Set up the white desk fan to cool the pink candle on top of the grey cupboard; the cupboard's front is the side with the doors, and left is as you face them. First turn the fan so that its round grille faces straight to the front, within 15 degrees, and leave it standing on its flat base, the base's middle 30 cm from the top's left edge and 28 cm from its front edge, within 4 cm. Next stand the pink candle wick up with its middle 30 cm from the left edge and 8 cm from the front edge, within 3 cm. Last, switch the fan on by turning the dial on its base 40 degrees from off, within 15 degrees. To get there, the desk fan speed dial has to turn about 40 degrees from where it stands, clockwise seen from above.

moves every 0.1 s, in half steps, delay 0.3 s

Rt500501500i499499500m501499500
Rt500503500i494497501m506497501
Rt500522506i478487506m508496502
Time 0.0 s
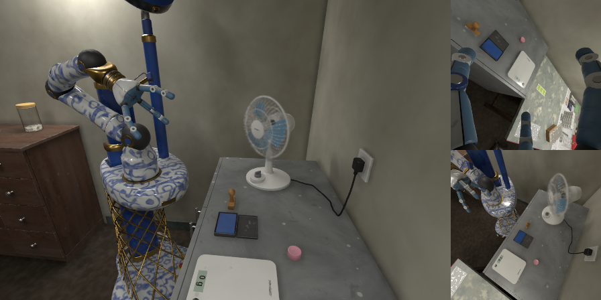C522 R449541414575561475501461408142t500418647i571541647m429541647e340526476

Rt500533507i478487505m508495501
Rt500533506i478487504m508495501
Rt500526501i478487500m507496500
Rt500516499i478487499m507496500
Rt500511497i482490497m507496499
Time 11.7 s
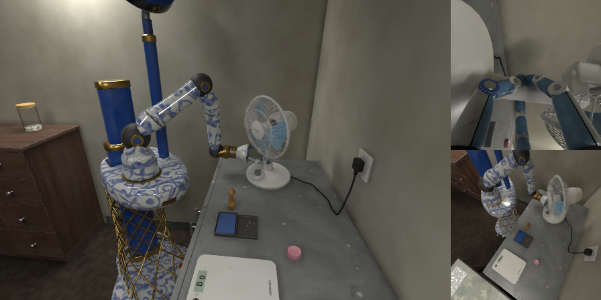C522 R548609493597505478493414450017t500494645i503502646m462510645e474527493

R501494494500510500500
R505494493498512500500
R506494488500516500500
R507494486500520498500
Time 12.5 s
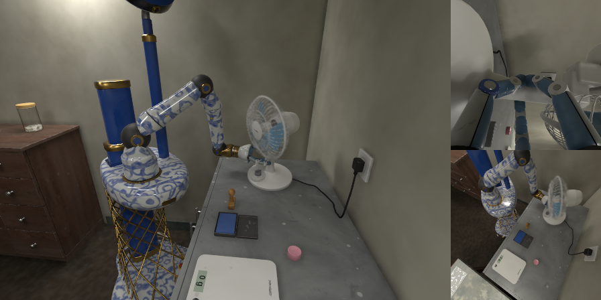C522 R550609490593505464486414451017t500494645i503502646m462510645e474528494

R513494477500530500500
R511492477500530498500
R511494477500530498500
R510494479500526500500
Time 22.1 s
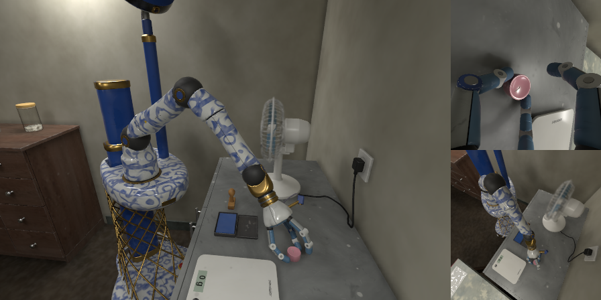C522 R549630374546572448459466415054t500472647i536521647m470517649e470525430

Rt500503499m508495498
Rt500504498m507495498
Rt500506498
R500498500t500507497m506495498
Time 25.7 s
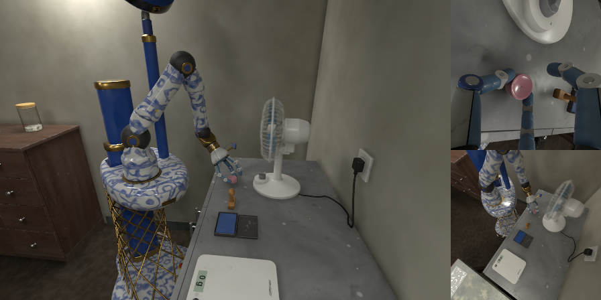C522 R507628478556572460479466409049t500474646i536521647m476518649e460506475

R500500498
hold
Rt500499501m504495499
Rt500500501m501498499
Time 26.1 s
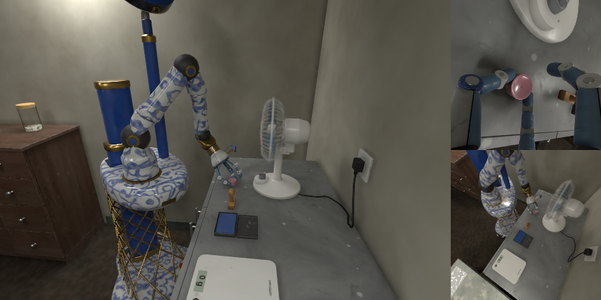C522 R507630478556572460479466408049t500474646i536521647m476518649e463509476

Rt500500499m499500500
Rt500500499i501501500m499501500
Rt500499499i502501500m498501500
Rt500498500i503502500m498501500
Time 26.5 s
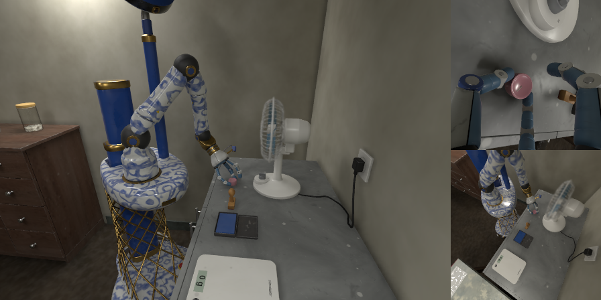C522 R507630478556572460479466408051t500473647i536521647m475518649e463509476

Rt500493500i506503500m494502499
Rt500489501i506503500m490504498
Ri504502500m492502498
Ri500500499m495500498
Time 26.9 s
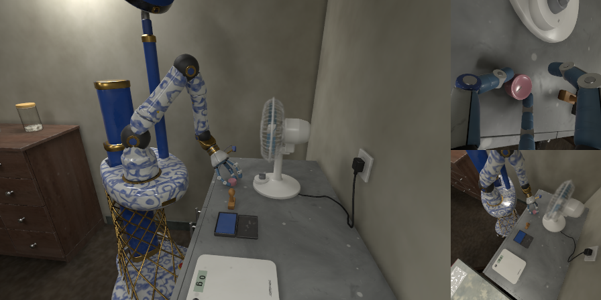C522 R507630478556572460479466408055t500471646i538523647m473519649e463509476

Rt500497500i498498500
Rm500499500
Ri496497500
R500498500i496498500
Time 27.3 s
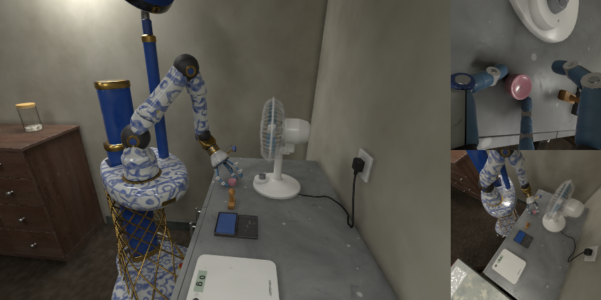C522 R507630478556572460479466408068t500462646i541523647m465521647e463509476

R500496500i495498500
R500490500i496498500
R500482500
R500466500
R502454500498498500500
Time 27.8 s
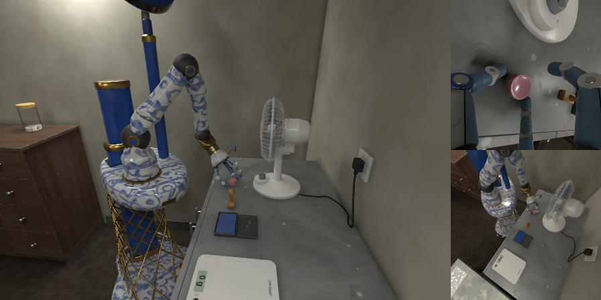C522 R507630478556572460479466408066t500460647i537521647m465520647e462508476

R508454500494492493500
R516460500491484486500
R526470498487478480500
R536478496486474476500
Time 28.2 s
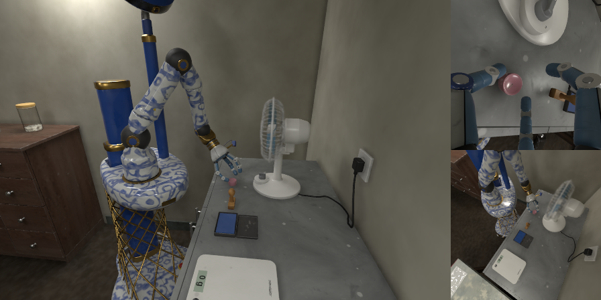C522 R507621478559571461481465408064t500460647i535520647m465520647e455503474

R545486498486472474500
R547492498488472474500
R547494498490472474500
R545498498492474473500
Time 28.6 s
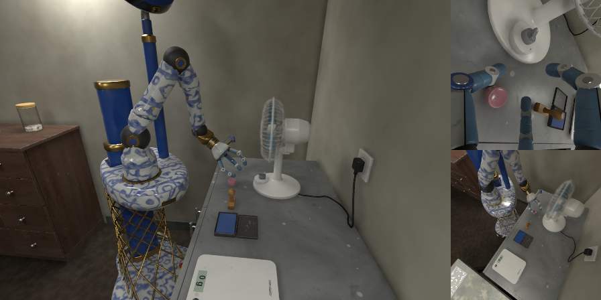C522 R515616478575557467491459409064t500460647i535520647m465520647e456504475

R538502498495478477500
R530504497496484482500
R518502498
R506500499499496496500
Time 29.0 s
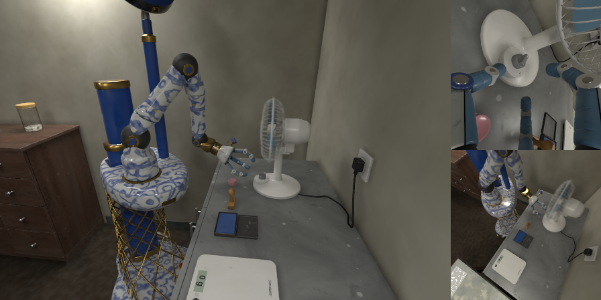C522 R524615478587543477499454411064t500460647i535520647m465520647e462508474

hold
hold
R514508497t500503500i497498500m503498500
R525516494t500505500i496497500m505497500
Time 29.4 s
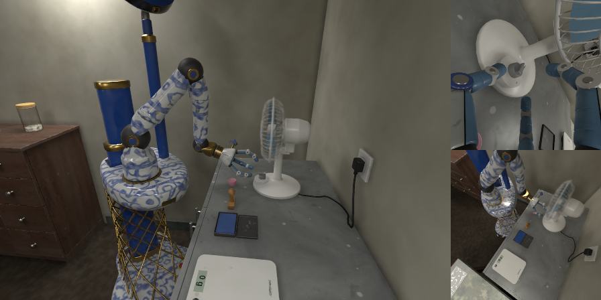C522 R527615478591537481501453412064t500460647i535520647m465520647e467512473

R533522491t500505500i496497500
R533520491t500502500i497498499m503498499
R529516493t500506499i492496498m507495498
R526512496t500502499i497499499m503498499
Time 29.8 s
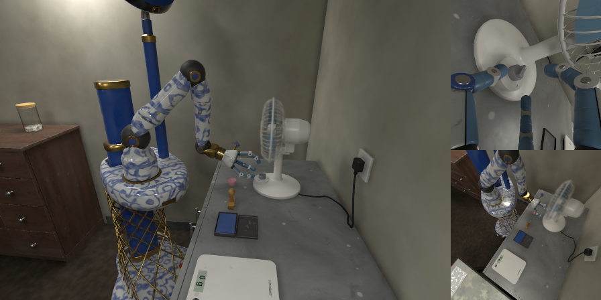C522 R531617477591537481501453412057t500463647i532518647m469519647e469514473

R523508495t500505499i494497499m506496499
R520506496t500498501i503502501m497502501
R512502497
Ri504502501
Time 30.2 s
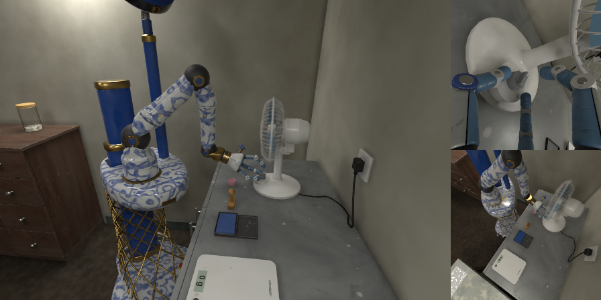C522 R537621476591537481501453412046t500468646i527516645m474515646e473518471

hold
hold
Rt500504501m503498501
hold
Rt500505501
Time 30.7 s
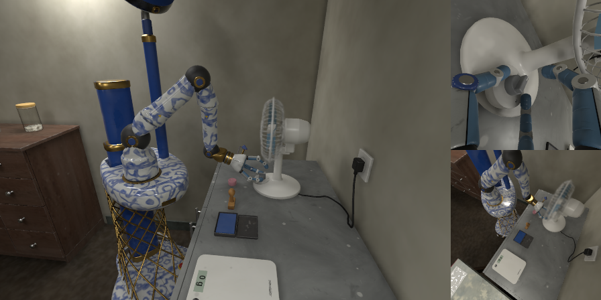C522 R539621476591537481501453411052t500466647i529517646m471517647e473519471

Rt500506500m503498501
Rt500507499
Rt500507499m503499501
Rt500508498m503499501
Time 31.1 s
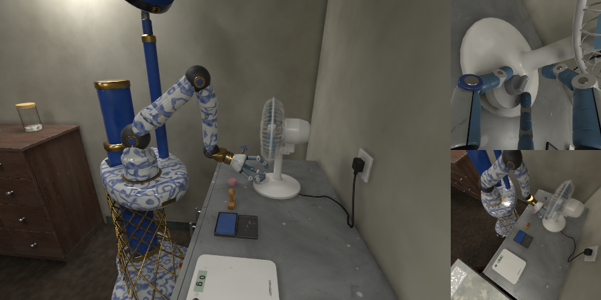C522 R539621476591537481501453411046t500471648i529517646m474515648e473519471

Rt500509497m503498500
Rt500510497m504498500
Rt500511496m504497499
hold
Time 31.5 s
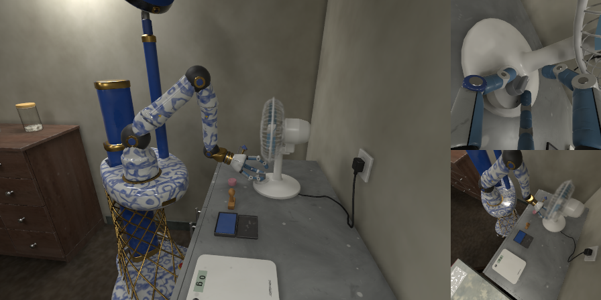C522 R539621476591537482501454411041t500476648i529517646m477514649e473519471

Rt500511495m504496499
R499498496500502500500
R499498496500506500500t500511495
R500498498500512500500
R500498498500522500500
R500498500500528500500
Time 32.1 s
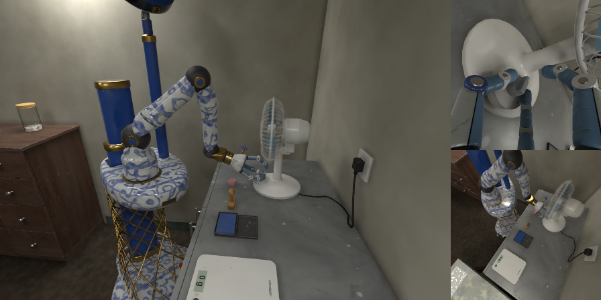C522 R539621476591537481501454411039t500478647i529517646m478513649e473519471

R502496500500532498500
R502496500500534498500
R500498500500536500500
R500498500500536500500
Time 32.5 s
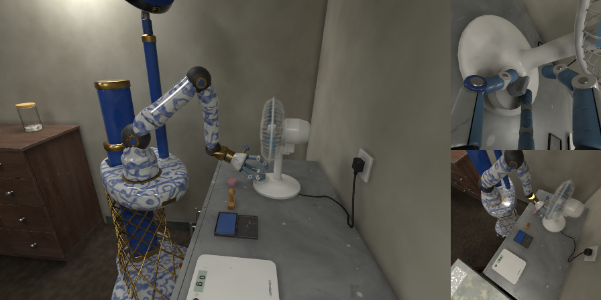C522 R539621476588538470490454412038t500478646i529517646m479514649e474520475

R500498500500536500500
R500498500500536500500
R500498500500536500500
R500498500500534500500
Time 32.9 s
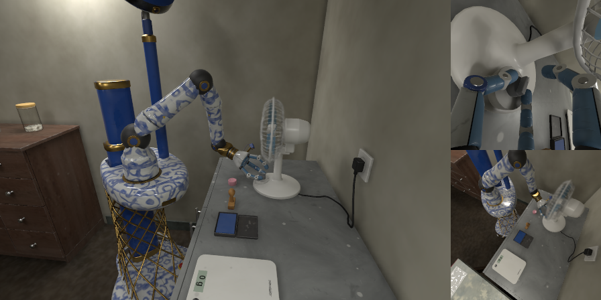C522 R539621476578537449468454417038t500479646i529517646m478514649e475523480

R500498500500532500500
R500498500498530500500
R500498500498524498500
R498498498500518498500
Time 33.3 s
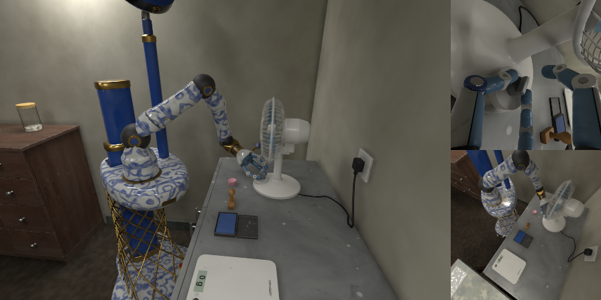C522 R539621476563538432449454427038t500479646i529517646m478514649e478528484

R498498498500510500500
hold
hold
hold
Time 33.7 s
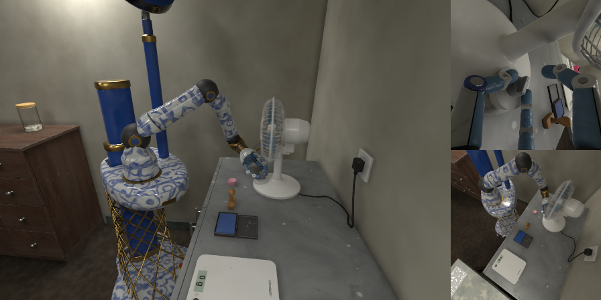C522 R540621476550537422437454438038t500479646i529517646m478514650e480532486

hold
hold
hold
hold
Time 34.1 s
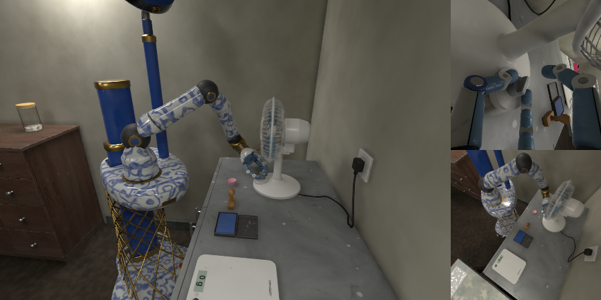C522 R540621476548537421436453439038t500479646i529517646m478514650e480533486

hold
hold
hold
hold
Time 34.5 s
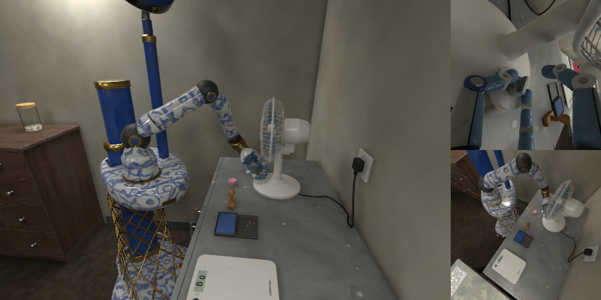C522 R540621476548537421436454439038t500479646i529517646m478514650e480533486

hold
hold
hold
hold
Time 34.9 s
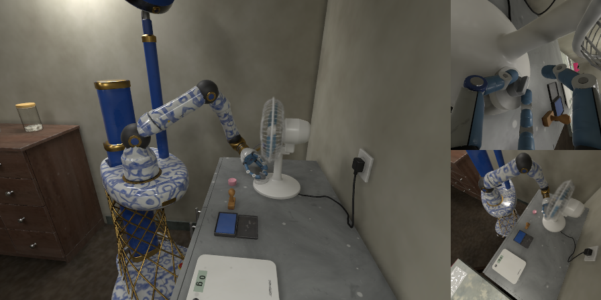C522 R540621476548537421436454439038t500479646i529517646m478514650e480533486

hold
hold
hold
hold
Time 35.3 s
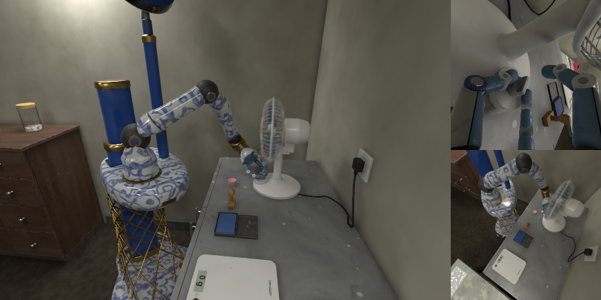C522 R540621476548537421436454439038t500479646i529517646m478514650e480533486

hold
hold
hold
hold
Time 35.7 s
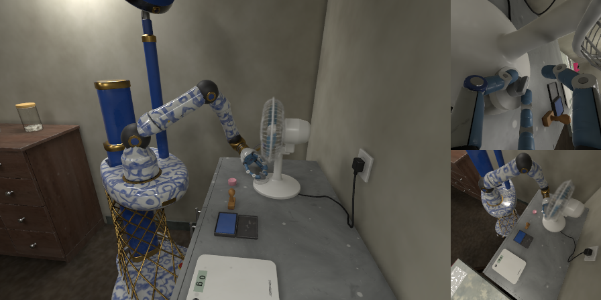C522 R540621476548537421436454439038t500479646i529517646m478514650e480533486

hold
hold
hold
hold
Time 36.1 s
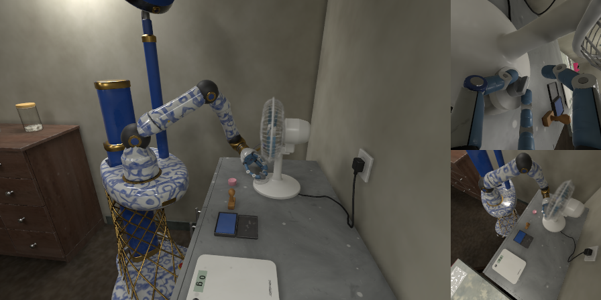C522 R540621476548537421436454439038t500479646i529517646m478514650e480533486

hold
hold
hold
hold
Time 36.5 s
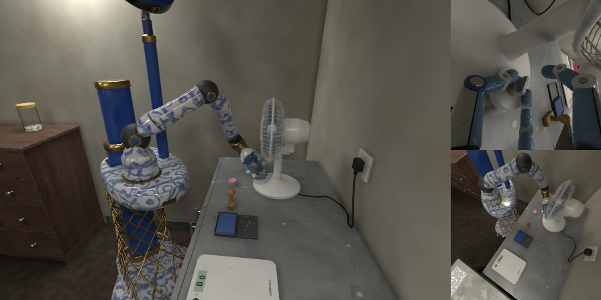C522 R540621476548537421436454439038t500479646i529517646m478514650e480533486

hold
hold
hold
hold
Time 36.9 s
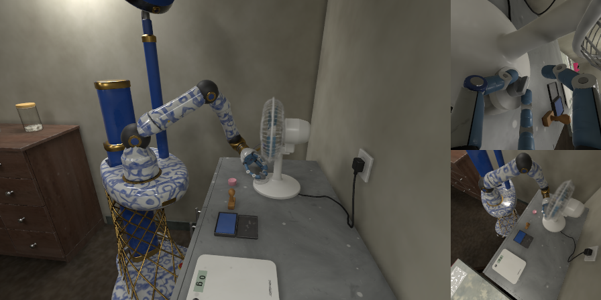C522 R540621476548537421436454439038t500479646i529517646m478514650e480533486

hold
hold
Rt500500501m502497499
Rt500500501m501499500
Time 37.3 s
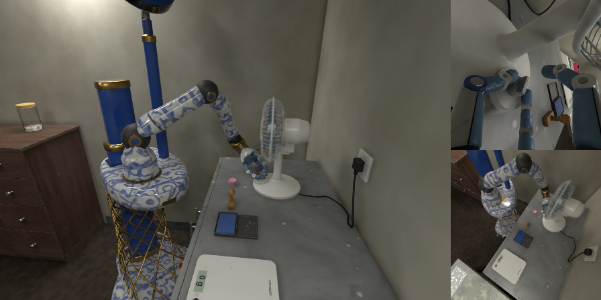C522 R540621476548537421436454439038t500479646i529517646m478514650e480533486

Rt500500499m499500500
Rt500500499i502501500m499501500
Rt500499499m498502500
Rt500499499i503502500m497502499
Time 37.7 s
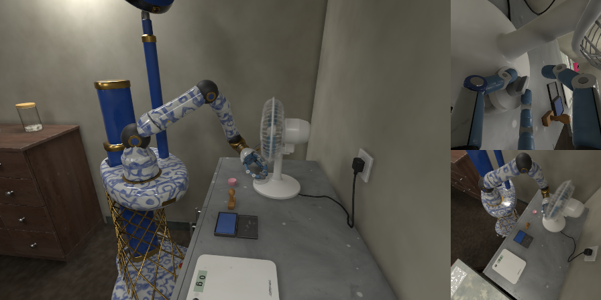C522 R539621476548537421436453439039t500477647i529517646m478513650e480533486

Rt500492499i506504500m493504498
Rt500485500i511506500m488506498
Rt500480500i514508500m486507498
Rt500482500i516509500m485508499
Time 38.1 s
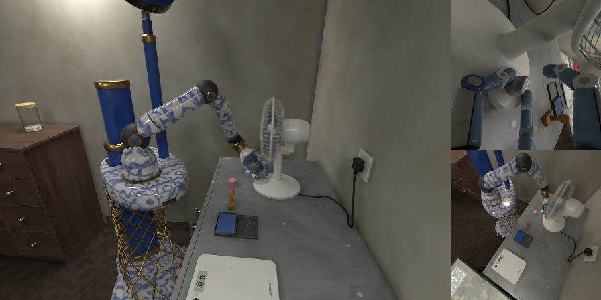C522 R539621476548537421436454439044t500475647i531518646m476515649e480533486

Rt500486500i513507500m488506499
Rt500490500i510506499
Rt500489501i511506499
Rt500489501i512506499
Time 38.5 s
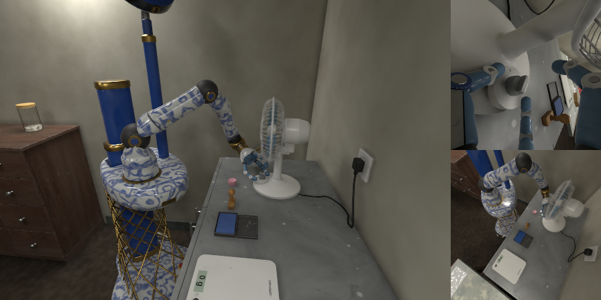C522 R539621476548537421436453439076t500456646i543525647m462522647e480533486

Rt500489501i513505499
Rt500488500i513504498
Rt500488500i513503497
R506500501t500487500i514503497
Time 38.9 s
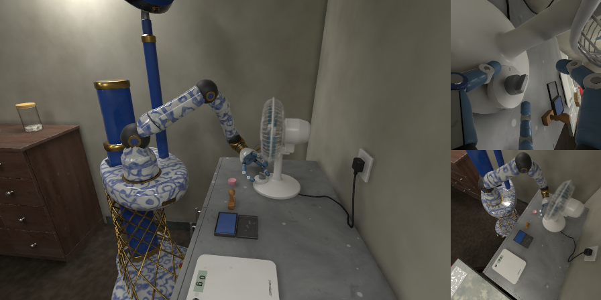C522 R539621476549537421436454439087t500453646i547530648m455526647e480532486

Rt500486500i515503497
Ri516503497
R506500501t500485500i517503496
Rt500485500i518503496
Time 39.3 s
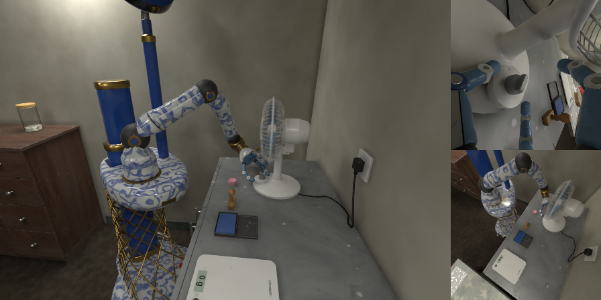C522 R539621476549537421435455439089t500452646i548530648m455526647e480532486

R505496505t500484500i518503496
R498490517t500483500i518503496
R489484531t500486500i515501497
R479476544t500501500i501496499
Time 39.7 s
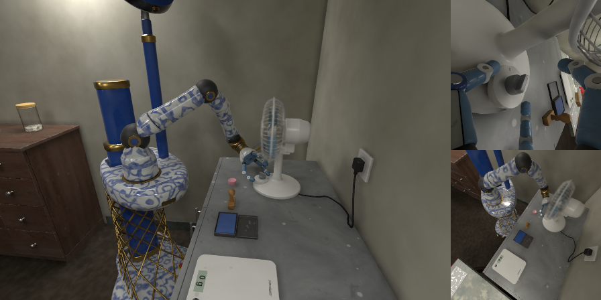C522 R539621476549537421435455439090t500451646i549531647m455526647e480532486

R471466552501500504500t500509500i491494501
R466456557506500507500t500509500i494497501
R462450560512500510500t500501500i498500500m501500500
R464446557520500514500t500503500i493497500m506497500
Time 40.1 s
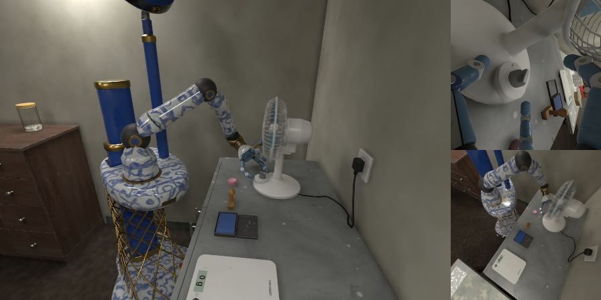C522 R536617483549538421436454438097t500441647i551528646m455526647e477530489

R469446552522502516500t500497500i499500500m500501500
R476458538519502512500t500502500i498499500m499501500
R485474526512500508500
R492486512507500505500
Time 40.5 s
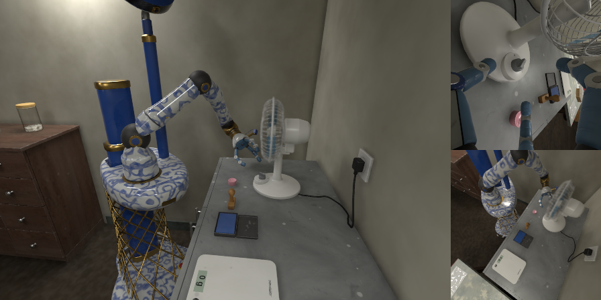C522 R528607495546549426439457433088t500446647i545526646m458525647e470520488

Rm499500500
hold
hold
hold
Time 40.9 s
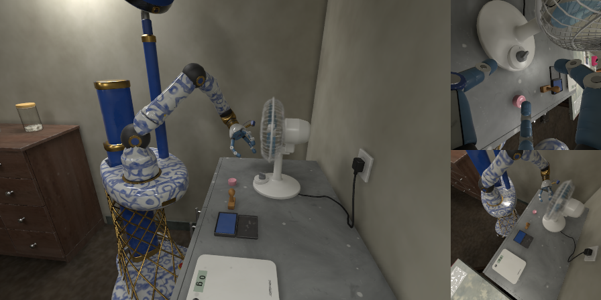C522 R525603500543557430441459430088t500447647i545526646m456526647e468517487

hold
hold
hold
hold
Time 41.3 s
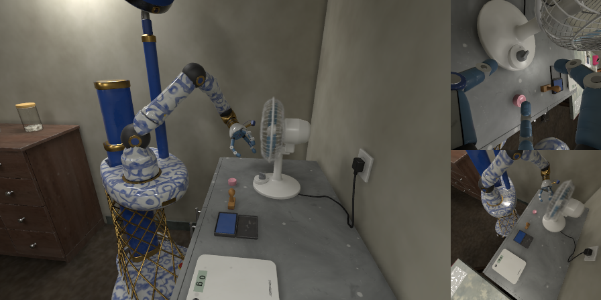C522 R525602500543558430441459430088t500447647i545526646m455526647e468517487

hold
hold
hold
hold
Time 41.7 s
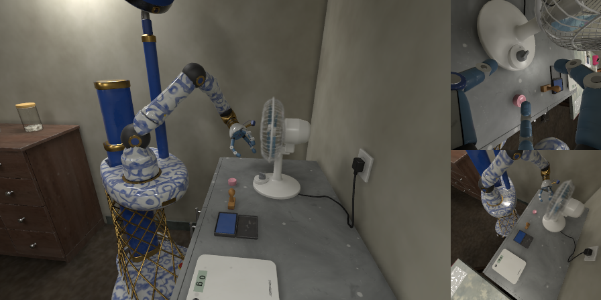C522 R525602500543558430441459430088t500447647i545526646m455526647e468517487

hold
hold
hold
hold
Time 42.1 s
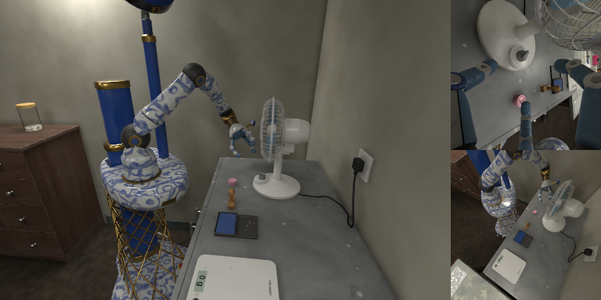C522 R525602500543558430441459430088t500447647i545526646m455526647e468517487

hold
hold
hold
hold
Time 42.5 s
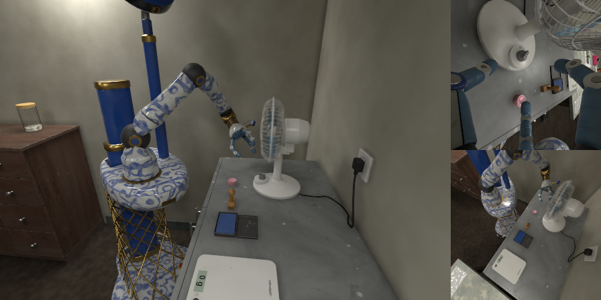C522 R525602500543558430441459430088t500447647i545526646m455526647e468517487

hold
hold
hold
hold
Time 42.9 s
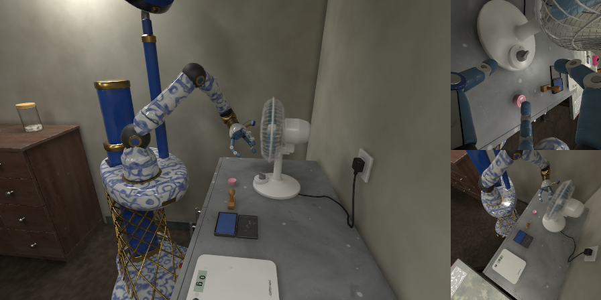C522 R525602500543558430441459430088t500447647i545526646m455526647e468517487

hold
hold
hold
hold
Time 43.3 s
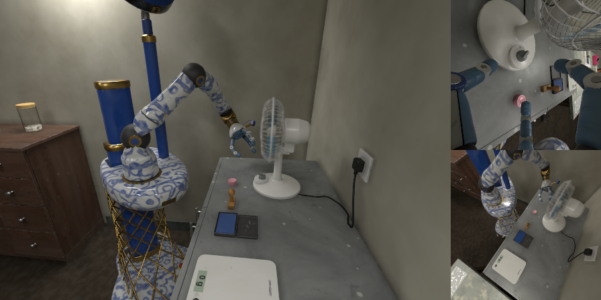C522 R525602500543558430441459430088t500447647i545526646m455526647e468517487

hold
hold
hold
hold
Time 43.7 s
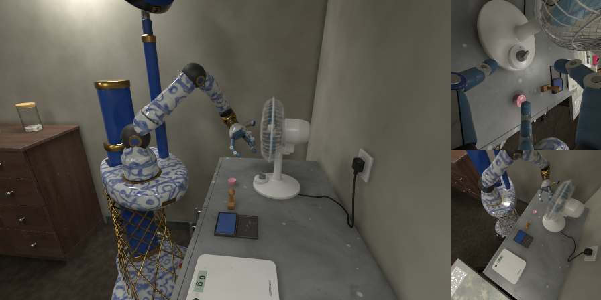C522 R525602500543558430441459430088t500447647i545526646m455526647e468517487

hold
hold
hold
hold
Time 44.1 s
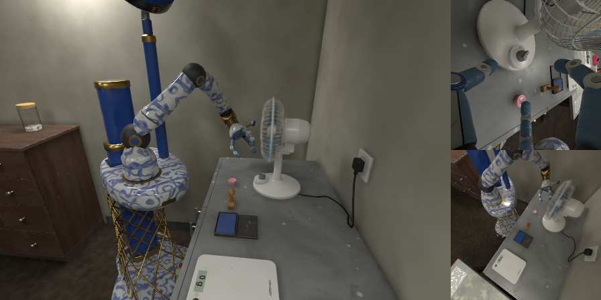C522 R525602500543558430441459430088t500447647i545526646m455526647e468517487

hold
hold
hold
hold
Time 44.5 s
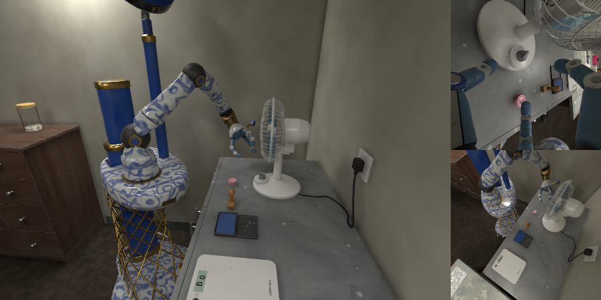C522 R525602500543558430441459430088t500447647i545526646m455526647e468517487

hold
hold
hold
hold
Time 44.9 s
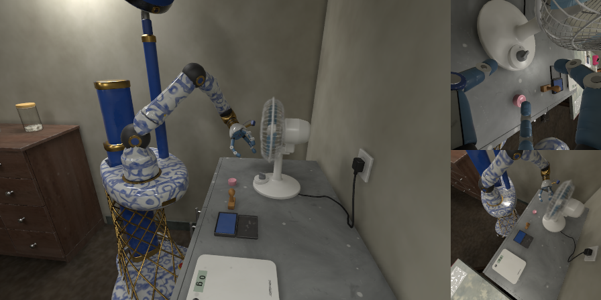C522 R525602500543558430441459430088t500447647i545526646m455526647e468517487

done
